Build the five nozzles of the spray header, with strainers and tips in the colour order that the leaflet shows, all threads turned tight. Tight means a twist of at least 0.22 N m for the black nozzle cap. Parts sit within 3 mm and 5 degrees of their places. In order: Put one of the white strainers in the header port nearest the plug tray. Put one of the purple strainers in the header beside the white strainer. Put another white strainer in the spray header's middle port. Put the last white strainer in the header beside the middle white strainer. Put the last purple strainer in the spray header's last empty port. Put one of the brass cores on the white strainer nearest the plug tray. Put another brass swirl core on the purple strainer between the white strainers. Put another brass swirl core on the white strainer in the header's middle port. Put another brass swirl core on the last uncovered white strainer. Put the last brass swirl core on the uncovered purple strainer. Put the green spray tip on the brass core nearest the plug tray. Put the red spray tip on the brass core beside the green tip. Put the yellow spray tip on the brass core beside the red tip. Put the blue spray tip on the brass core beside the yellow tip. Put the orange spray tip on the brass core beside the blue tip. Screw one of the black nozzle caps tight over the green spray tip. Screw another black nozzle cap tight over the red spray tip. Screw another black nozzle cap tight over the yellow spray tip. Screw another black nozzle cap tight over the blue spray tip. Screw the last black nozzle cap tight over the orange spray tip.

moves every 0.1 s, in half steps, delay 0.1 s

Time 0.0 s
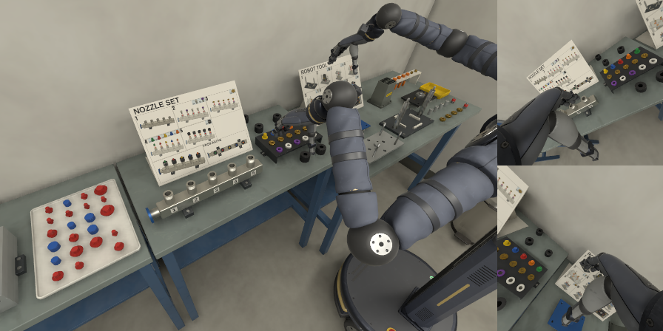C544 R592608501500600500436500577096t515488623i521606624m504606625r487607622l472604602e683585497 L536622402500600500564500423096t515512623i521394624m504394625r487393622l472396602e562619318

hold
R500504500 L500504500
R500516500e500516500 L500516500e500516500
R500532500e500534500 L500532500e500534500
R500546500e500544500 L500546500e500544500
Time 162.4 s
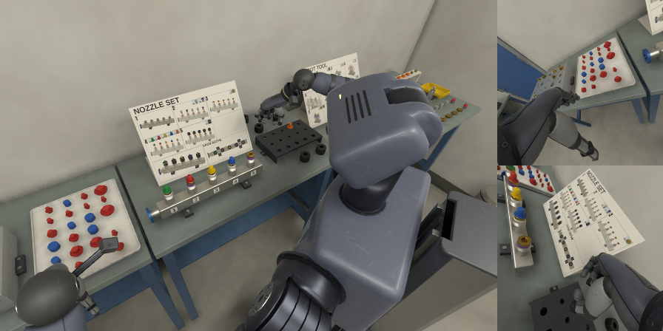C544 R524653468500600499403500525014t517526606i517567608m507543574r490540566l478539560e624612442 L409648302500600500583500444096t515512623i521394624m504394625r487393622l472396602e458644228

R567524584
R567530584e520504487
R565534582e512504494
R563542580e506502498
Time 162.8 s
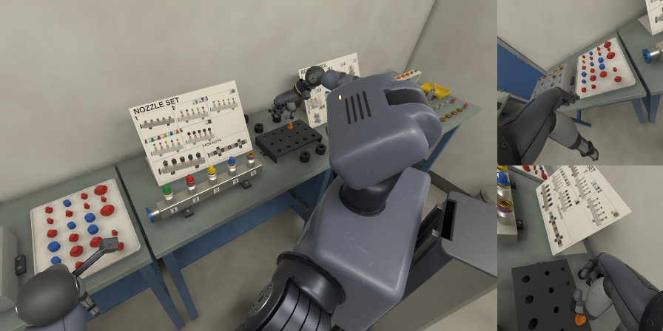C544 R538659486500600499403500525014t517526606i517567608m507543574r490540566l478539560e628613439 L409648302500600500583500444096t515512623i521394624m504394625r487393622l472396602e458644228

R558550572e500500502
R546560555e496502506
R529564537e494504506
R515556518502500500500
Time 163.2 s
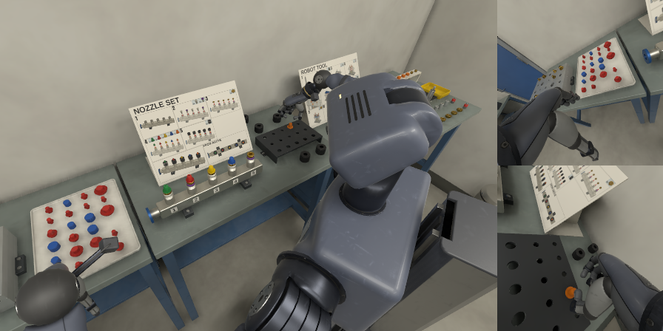C544 R548671498500600499403500525014t517526606i517567608m507543574r490540566l478539560e627613440 L409648302500600500583500444096t515512623i521394624m504394625r487393622l472396602e458644228

R504542506
R500530500
R500522498
R500516498
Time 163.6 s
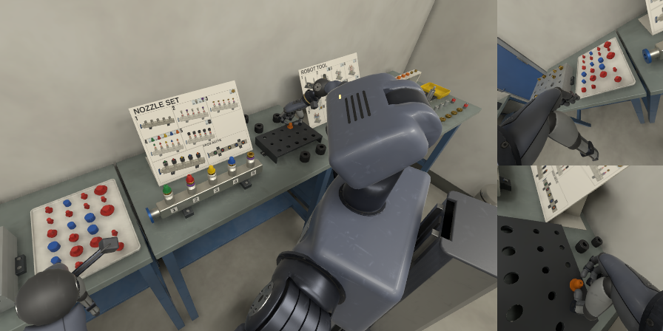C544 R548678499500600500403500525014t517526606i517567608m507543574r490540566l478539560e626613440 L409648302500600500583500444096t515512623i521394624m504394625r487393622l472396602e458644228

R498510500
R500506500
hold
hold
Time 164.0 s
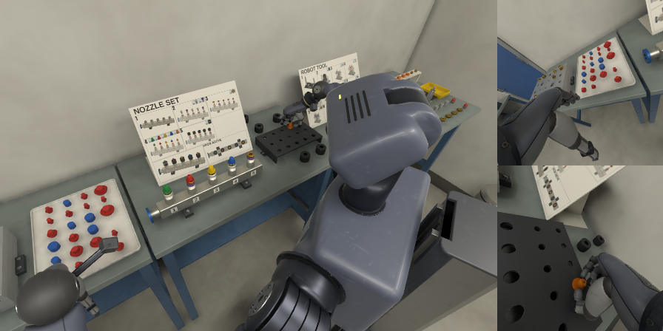C544 R548680499500600500403500525014t517526606i517567608m507543574r490540566l478539560e626614440 L409648302500600500583500444096t515512623i521394624m504394625r487393622l472396602e458644228

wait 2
Rt501505500i501495499
R500498500500502500500
Rt500504500i501495500
Rt500502500i501495500
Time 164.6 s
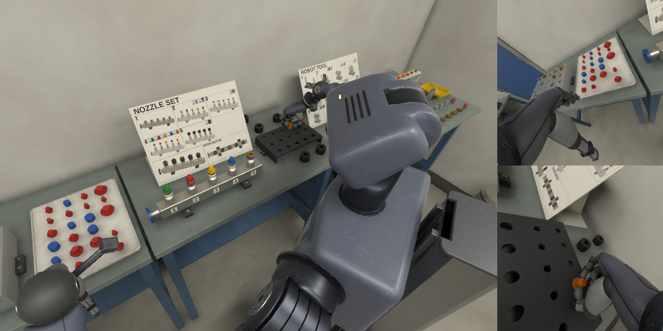C544 R548680499500600500403500526008t518531606i518563607m507543574r490540566l478539560e626613440 L409648302500600500583500444096t515512623i521394624m504394625r487393622l472396602e458644228

Ri500496500
Rt500502500i500495500
Rt500499500i500499500
Rt500501499i500498499m500500498r500500498l501500498
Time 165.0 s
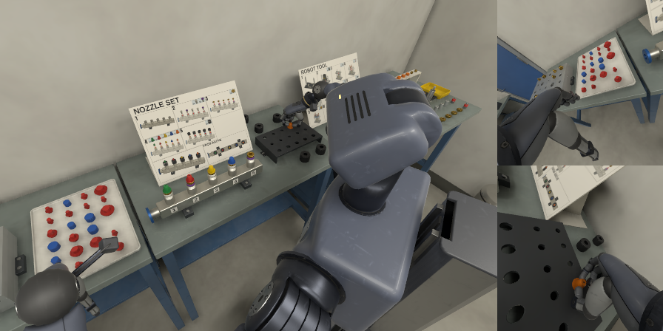C544 R548680499500600500403500526005t518531607i518559608m507543574r490540566l478539560e626613440 L409648302500600500583500444096t515512623i521394624m504394625r487393622l472396602e458644228

Rt500502498i500497498m500500497r500500497
Rt500505498i500496498l501500497
R500496500t500504499m500500497r500500497
R500490500i501496498m500500497r500500497l500500497
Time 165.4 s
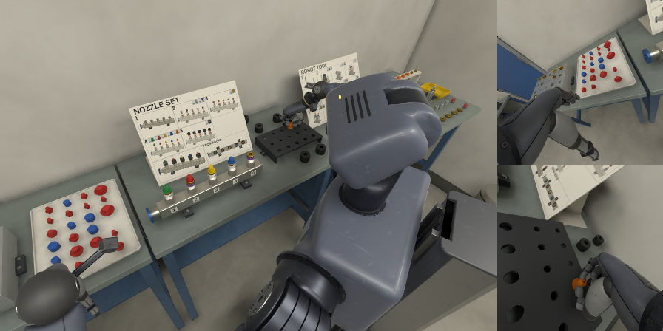C544 R548680499500600500403500526004t518532606i518559608m507544571r490540563l479539557e626613440 L409648302500600500583500444096t515512623i521394624m504394625r487393622l472396602e458644228

R500482500m500500497
R500474498m500500497r500500497l500500498
R494460492m500500497r500501498l500501498
R487448482
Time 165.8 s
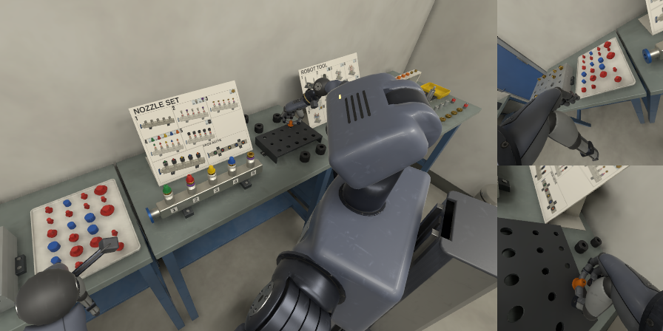C544 R548674498500600500403500526004t518533606i518559608m507544567r490540559l479540554e627613440 L409648302500600500583500444096t515512623i521394624m504394625r487393622l472396602e458644228

R473440461m500500497r500501499l500501498
R460438439
R450444426m500501498r499501499l500501499
R445454420
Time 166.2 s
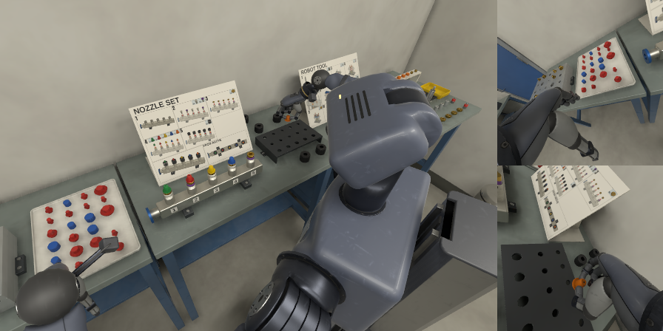C544 R540662487500600500403500526004t518533606i518559608m507544564r490541558l478541552e629612438 L409648302500600500583500444096t515512623i521394624m504394625r487393622l472396602e458644228

R443464418
R443470416
R443474414
R441476412
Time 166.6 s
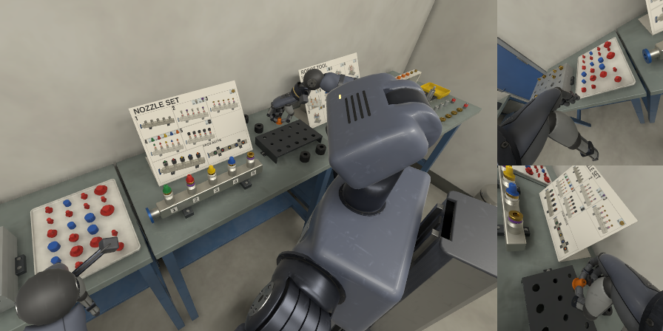C544 R528655469500600500403500526004t518533606i518559608m507545564r490542558l478541552e627612439 L409648302500600500583500444096t515512623i521394624m504394625r487393622l472396602e458644228

R439480412498498500500
R439484412
R441488412
R441490412e443502532
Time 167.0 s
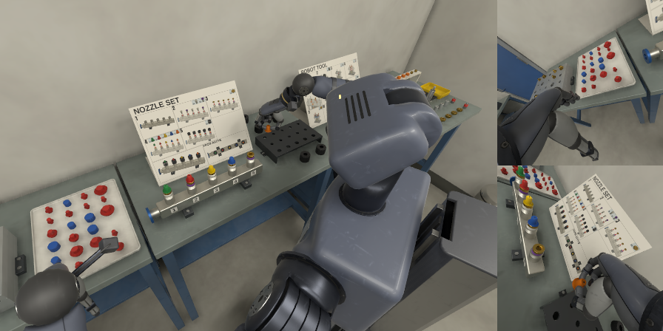C544 R516651450500600500403500525004t518533606i518559608m507545564r490542558l478541552e619613445 L409648302500600500583500444096t515512623i521394624m504394625r487393622l472396602e458644228

R441496412e433498534 Le502496498
R441502416e427498530
R452514431e435502526
R466524451
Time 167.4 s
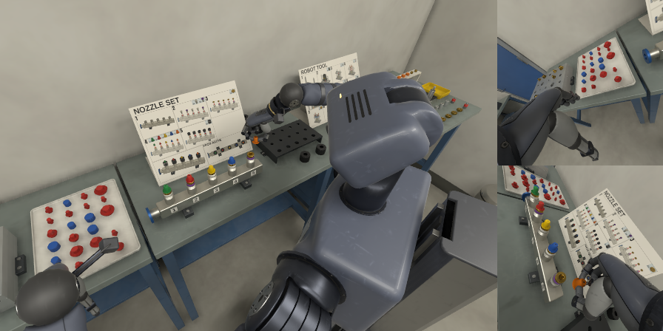C544 R504652433500600500403500525004t518533606i518559608m507545564r490542558l478541552e604613451 L409648302500600500583500444096t515512623i521394624m504394625r487393622l472396602e458644228

R483526473
R496524490500498502500
R502518500
R502512502500500500500
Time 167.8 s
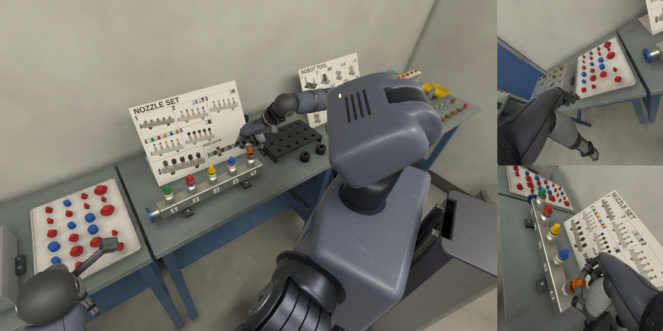C544 R502657429500600500403500524004t518533606i518559608m507545564r490542558l478541552e601614452 L409648302500600500583500444096t515512623i521394624m504394625r487393622l472396602e458644228

R500506500
hold
R500500500
hold
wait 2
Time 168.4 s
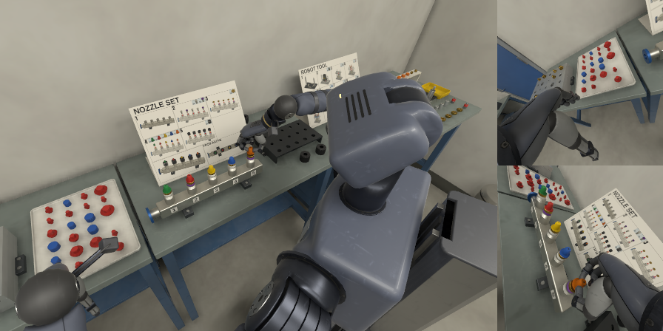C544 R502657429500600500403500525004t518533606i518559608m507545564r490542558l478541552e601614452 L409648302500600500583500444096t515512623i521394624m504394625r487393622l472396602e458644228

R500502500
R500504502
R500506502
R500508500
R500510500
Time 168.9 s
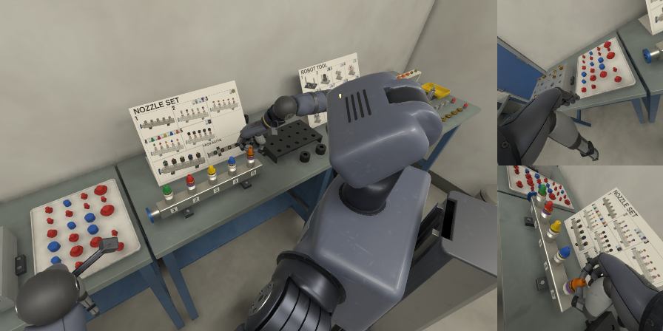C544 R502659429500600500403500525004t518533606i518559608m507545564r490542558l478541552e601615452 L409648302500600500583500444096t515512623i521394624m504394625r487393622l472396602e458644228

R502510500
hold
R500502500
hold
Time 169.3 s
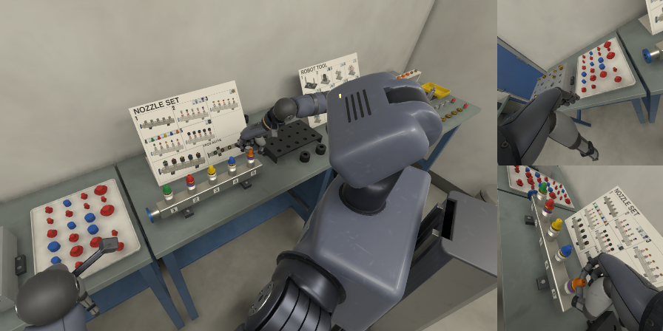C544 R502660429500600500403500525004t518533606i518559608m507545564r490542558l478541552e602615452 L409648302500600500583500444096t515512623i521394624m504394625r487393622l472396602e458644228

hold
R500500500500502500500t500502499i500496499
Rt500501500i500499500
Rt500499500i500501500
Rt500497501i500502500
Rt500496500i500503499
R500500500t500495501i500504499
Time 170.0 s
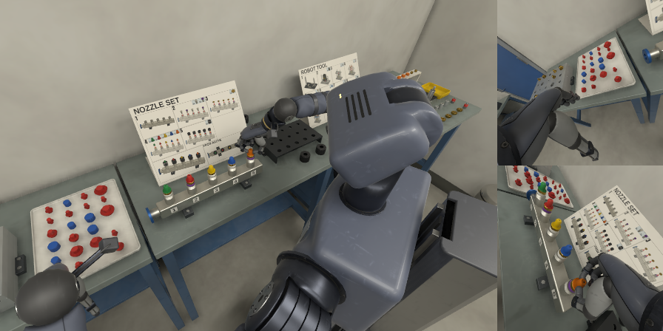C544 R502660429500600500403500525007t517531607i518561608m507545564r490542558l478541552e601615452 L409648302500600500583500444096t515512623i521394624m504394625r487393622l472396602e458644228

R500492500t500496500i499506500m500499505r500500502l500499502
R500482500i499504500m500500506l501497503
R500470500m500500506r500499506l501498504
R500460500m499500506l501498503
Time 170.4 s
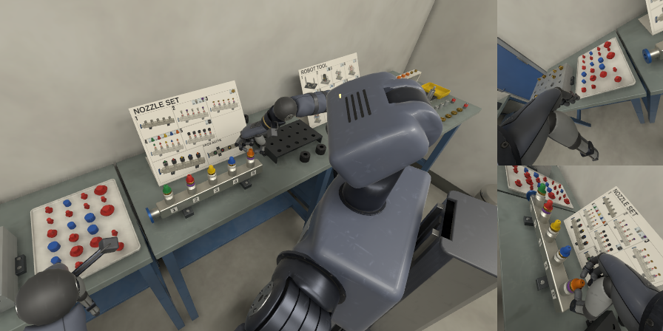C544 R502657429500600500403500525014t517526607i517567607m507544569r490541560l478539554e601614452 L409648302500600500583500444096t515512623i521394624m504394625r487393622l472396602e458644228

R500456500r500499505l500500502
R500458500r500500502l500500502
R500466500r500500502
R500478500m500500501l501500502
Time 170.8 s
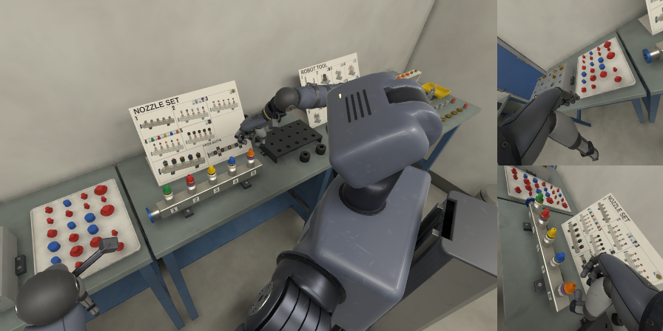C544 R502649429500600500403500525014t517526607i517567607m506544573r490540565l478539558e600613453 L409648302500600500583500444096t515512623i521394624m504394625r487393622l472396602e458644228

R500488500
hold
hold
hold
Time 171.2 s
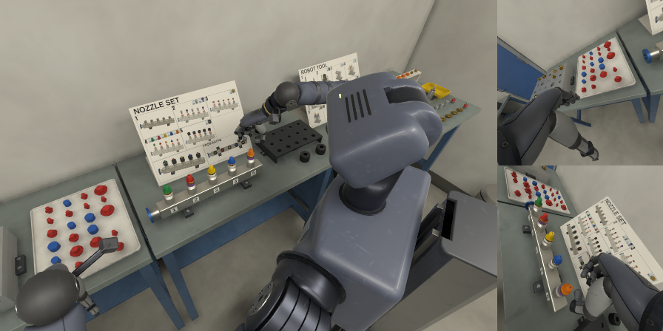C544 R502646429500600500403500525014t517526607i517567607m506543574r490540566l479539559e600612453 L409648302500600500583500444096t515512623i521394624m504394625r487393622l472396602e458644228

Rt500500501i500501503m500500501
Rt500494508i499509511m500501510
Rt500481516i501522517m499512532
Rt500470516i504533514m499541548
Rt498469508i504526506m500555540
Rt499479501i506512500m501550519
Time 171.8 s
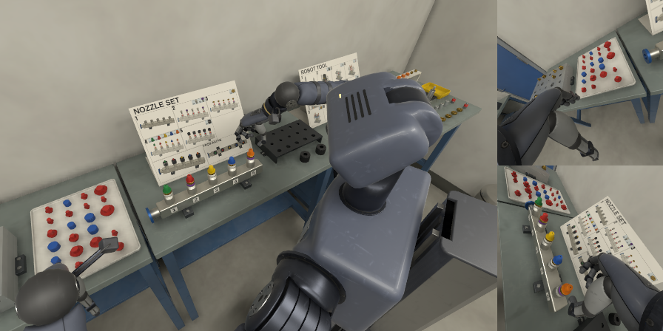C544 R502646429500600500403500525048t518509622i518590625m505554606r490540566l479539559e600612453 L409648302500600500583500444096t515512623i521394624m504394625r487393622l472396602e458644228

Rt498490499i504505499
Rt499496499m501512499
hold
hold
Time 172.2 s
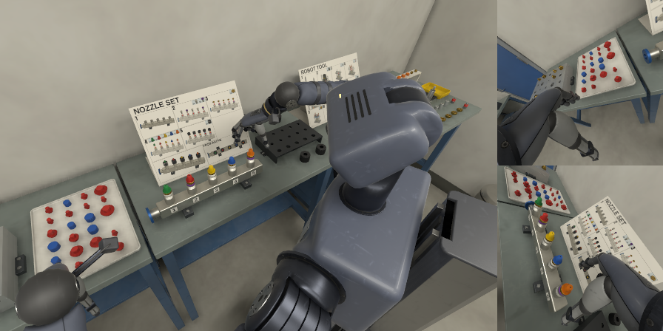C544 R502647429500600500403500525096t515488623i523603625m506604625r490540566l479539559e600612453 L409648302500600500583500444096t515512623i521394624m504394625r487393622l472396602e458644228

R505500516500496500500t500510501i500493500m500490500
R509502534500492500500t500515501i500489500m500488500
R516504560500488500500t499514501i500489500m500488500
R521506581500484500500t499511500i500490500m500488500
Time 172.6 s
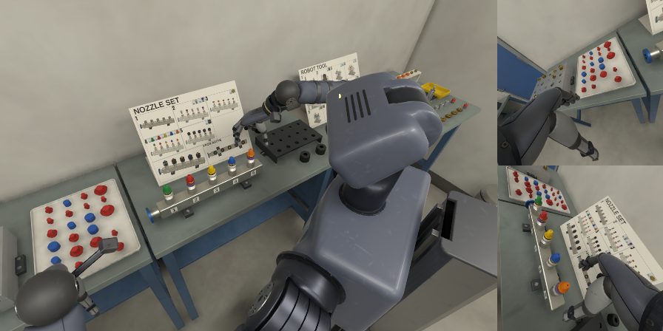C544 R503647434500600500402500522081t516499624i523594626m506596625r490540566l479539559e604613451 L409648302500600500583500444096t515512623i521394624m504394625r487393622l472396602e458644228

R525508593500482500500i500489500m500488500
R525510597500480500500t500506500i500496500m500497500r500500499
R523510599500480500500t501505500i500499500m500498500r500499500
R521512599500480500500t501502500i500499500m500499500r500499500
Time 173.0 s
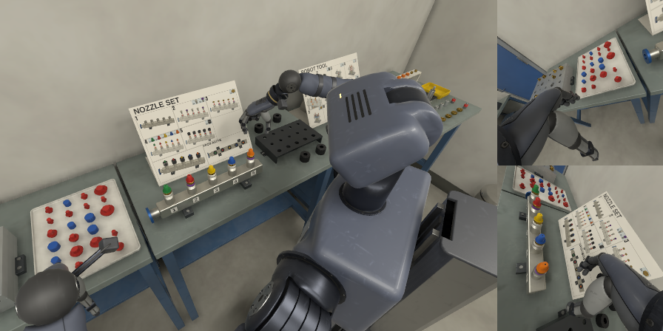C544 R508649454500600499400500508063t515508624i523585625m506586625r490540566l479539559e611613449 L409648302500600500583500444096t515512623i521394624m504394625r487393622l472396602e458644228

R521516599502480500500t501505500i500496500m500495500r500500499l500501499
R521518597502482500500t500501500i501500500m500499500r500501500l500501500
R521520597502482500500t500506500i500498500m500498500r500501499l500501500e480500511
R519524597500480500500t500499500r500500501l500500501e468500513 Le498504504
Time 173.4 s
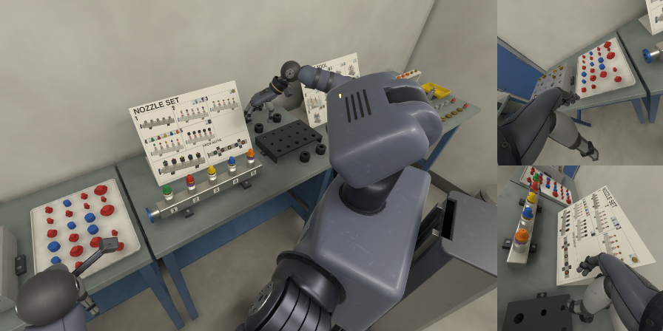C544 R512652475500600500400500494057t515512624i524584626m506583625r490540565l479539559e608614450 L409648302500600500583500444096t515512623i521394624m504394625r487393622l472396602e458644228

R515528596500480500500
R511536594502480500500
R505550586502482500500
R498560574502482500500
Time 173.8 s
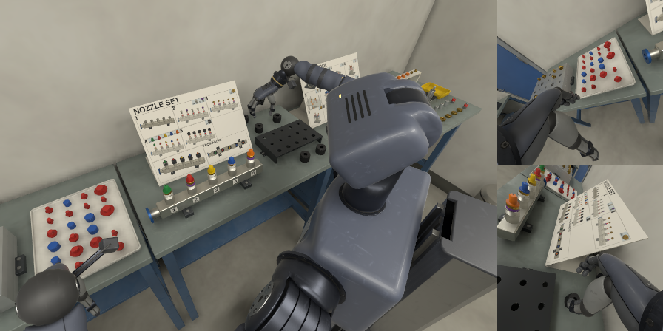C544 R515659495500600499402500480056t515511624i523582626m506582625r490540566l479539559e596616454 L409648302500600500583500444096t515512623i521394624m504394625r487393622l472396602e458644228

R489560546502482500500
R483554519502482500500
R488544504502484500500
R498532500502488500500
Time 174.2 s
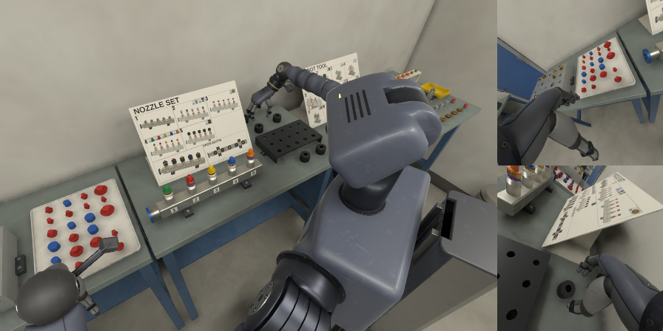C544 R512671503500600499406500467056t515511624i523582626m506582625r490540566l479539559e584621455 L409648302500600500583500444096t515512623i521394624m504394625r487393622l472396602e458644228

R502520500
R500514500
hold
hold
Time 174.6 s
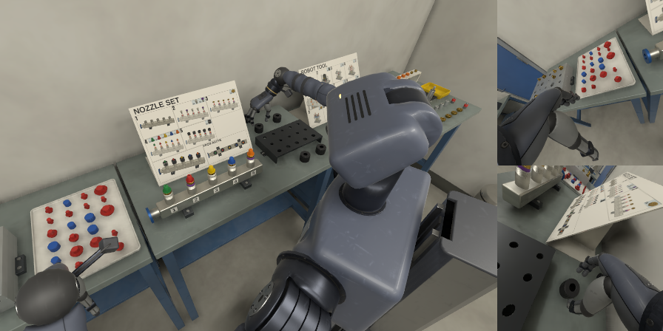C544 R512676504500600500407500463056t515511624i523582626m506582625r490540566l479539559e583622455 L409648302500600500583500444096t515512623i521394624m504394625r487393622l472396602e458644228

hold
hold
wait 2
R500508500
R500518500
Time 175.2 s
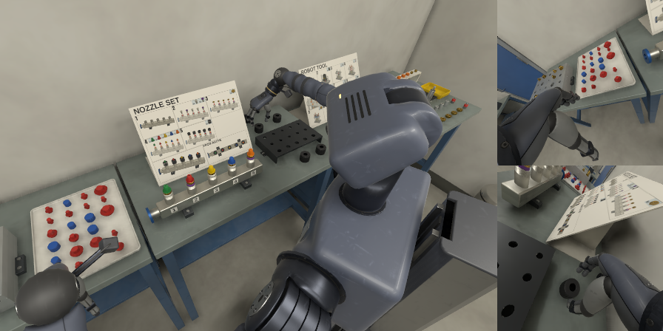C544 R512676504500600500407500463056t515511624i523582626m506582625r490540566l479539559e583622455 L409648302500600500583500444096t515512623i521394624m504394625r487393622l472396602e458644228

R500526500
R500528500
R500526500
R500520500
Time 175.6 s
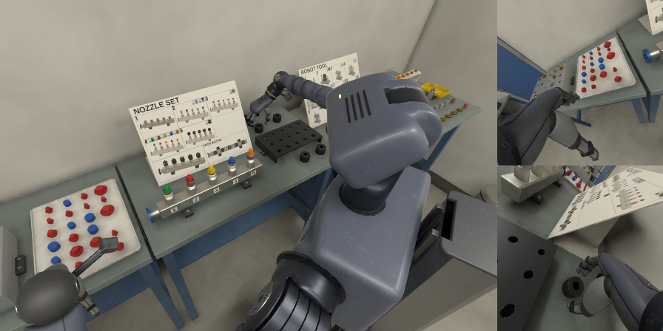C544 R512681504500600500407500463056t515511624i523582626m506582625r490540566l479539559e582625455 L409648302500600500583500444096t515512623i521394624m504394625r487393622l472396602e458644228

hold
hold
hold
hold
hold
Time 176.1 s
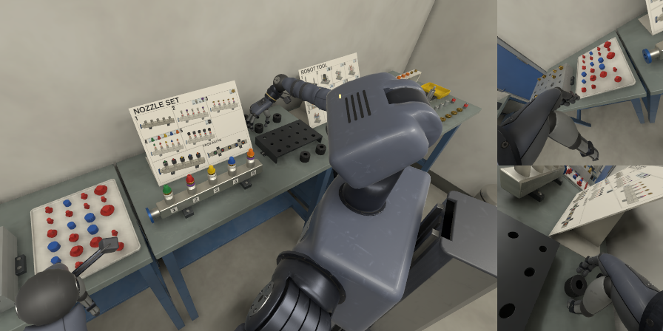C544 R512683504500600500407500463056t515511624i523582626m506582625r490540566l479539559e582625455 L409648302500600500583500444096t515512623i521394624m504394625r487393622l472396602e458644228

R502500500
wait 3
Rt500505500i500495500m500495500
hold
Ri500495500m500495500
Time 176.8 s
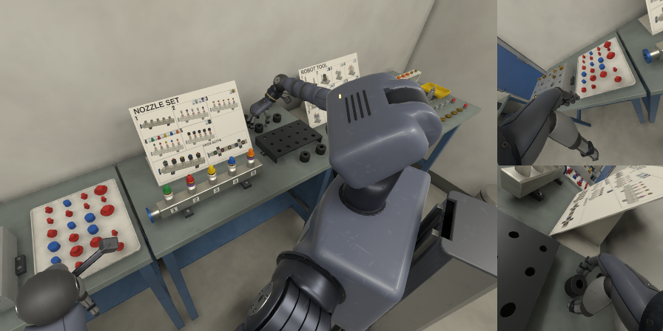C544 R513683504500600500407500463052t515513624i523580626m506580625r490540566l479539559e582625455 L409648302500600500583500444096t515512623i521394624m504394625r487393622l472396602e458644228

Rt500504500i500495500m500495500
Rt500504500i500495500m500495500
Ri500495500m500495500
Rt499504500i500495500m500495500
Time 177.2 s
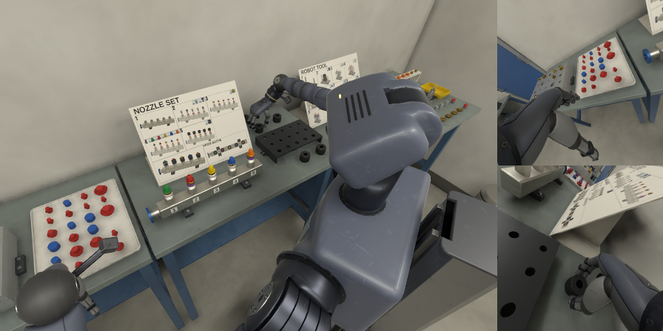C544 R513683504500600500407500463040t516519624i523573626m506573625r490540566l479539559e582625455 L409648302500600500583500444096t515512623i521394624m504394625r487393622l472396602e458644228

Rt499504500i500495500m500495500
Rt499500500i500494500m500495500
Rt500503499i500498499m500498499
Rt501512498i500496499m500496498r500500498l500500498
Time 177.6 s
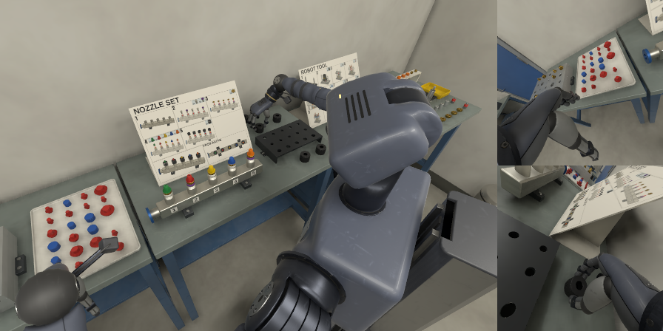C544 R513683504500600500407500463036t515518624i524569626m506569626r490540566l479539559e582625455 L409648302500600500583500444096t515512623i521394624m504394625r487393622l472396602e458644228

Rt502521496i499494498m500494497r500500497l501500497
R500494500500498500500t502522495i499491498m500492497
R500486500500492500500i499489497m500490497r500500497l501501497
R500474500500486500500m500489497r500500497
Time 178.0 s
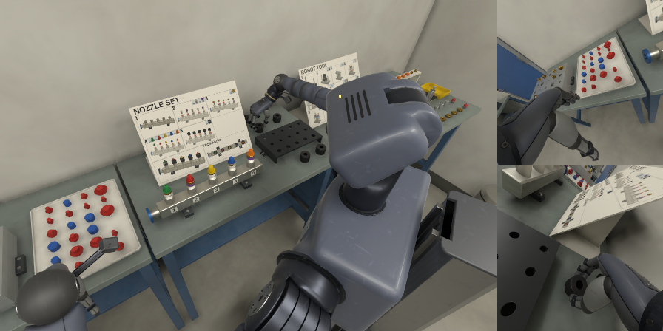C544 R513682504500600500408500461033t515522624i524570625m506570625r490540563l479539556e581625455 L409648302500600500583500444096t515512623i521394624m504394625r487393622l472396602e458644228

R500466498500480500500l500500498e474482505
R506454492500478500500r500500497l500500498e490472502
R515440478500478500500e516474503
R515430456500478498500t502520495r500501497l500501498e538474501
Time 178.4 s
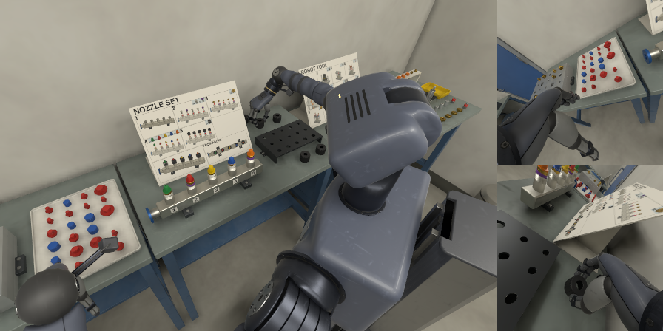C544 R514672502500600500415500447033t515521624i525569625m506569625r490540560l479540554e580620455 L409648302500600500583500444096t515512623i521394624m504394625r487393622l472396602e458644228

R500426436500476500500
R481430421498476500500
R467440413498476498500r500501498l500501498
R455448411500476500500
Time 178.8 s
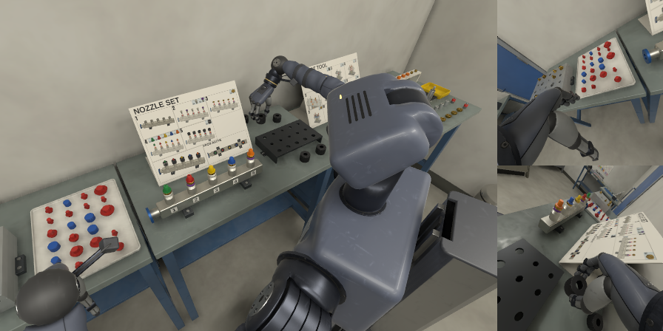C544 R511658486500600500425500433033t515521624i525569625m506569625r490541558l478541552e586616455 L409648302500600500583500444096t515512623i521394624m504394625r487393622l472396602e458644228

R449456412498476500500
R445462410498478500500
R441466410498478500500r499502499e466490503
R441468412498476500500e458488503
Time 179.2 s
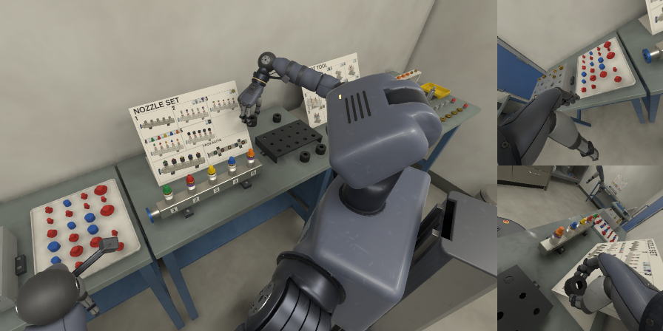C544 R500649467500600500438500422033t515521624i525569625m506569625r490542556l478542551e582614456 L409648302500600500583500444096t515512623i521394624m504394625r487393622l472396602e458644228

R439470412498476500500e450488500
R437474412500476500500e444490498
R435476412500478500500e436488496
R433478412500478500500
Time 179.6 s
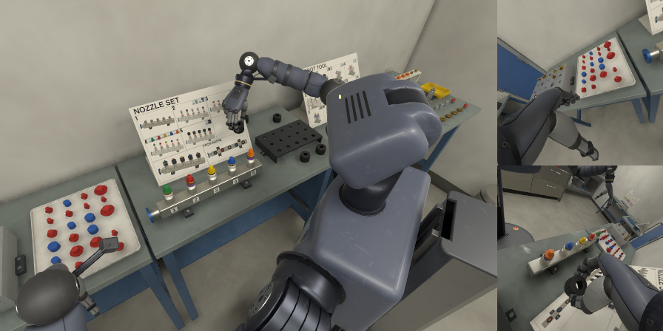C544 R487643448500600500453500412033t515521624i525569625m506569625r489543556l478542551e570612455 L409648302500600500583500444096t515512623i521394624m504394625r487393622l472396602e458645228

R433480412500476500500
R433484414498476500500
R431484414498478502500e419488479
R431486414500478502500
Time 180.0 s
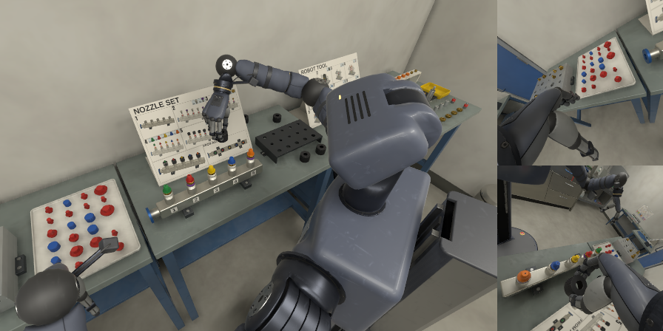C544 R472640429500600500468500405033t515521624i525569625m506569625r489543556l478542551e552610452 L409648302500600500583500444096t515512623i521394624m504394625r487393622l472396602e458644228

R431486414500476500500
R429490414500476500500
R427492414500476502500e406488447
R429494414500478502500t503520495i498489497e412484441
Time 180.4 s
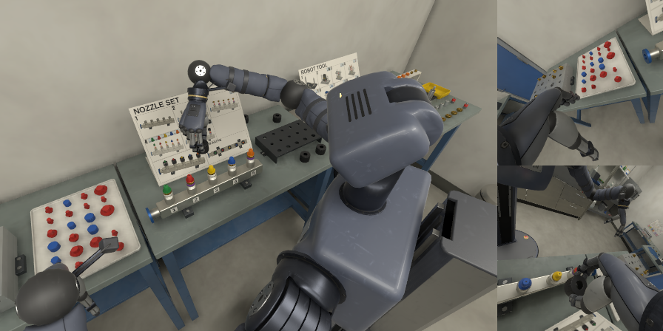C544 R457637411500600500486500401033t515521624i525569625m506569625r489543556l478542551e533608442 L409648302500600500583500444096t515512623i521394624m504394625r487393622l472396602e458644228

R429496414500478500500e412488429
R429500416500476500500e411490417
R429506416500476502500e413492407
R438514428500476502500e425494404
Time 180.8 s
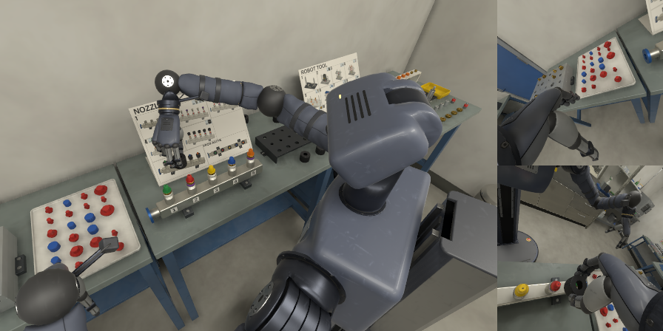C544 R442637393500600500503500400033t517521624i524569625m506569625r489543556l478542551e513605424 L409648302500600500583500444096t515512623i521394624m504394625r487393622l472396602e458644228

R452526445500476500500e441498408
R473528467500480500500e462500433
R490526486500486502500e477502465
R498520500500490502500e494504486
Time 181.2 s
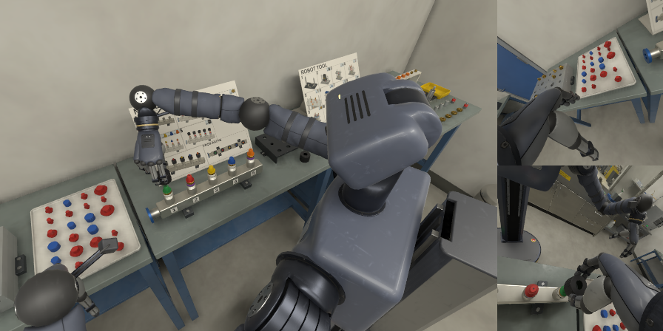C544 R435643384500600499518499402033t517521624i524569625m506569625r489543556l478542551e504605410 L409648301500600500583500444096t515512623i521394624m504394625r487393622l472396602e458644228

R500514504
R500508502
hold
hold
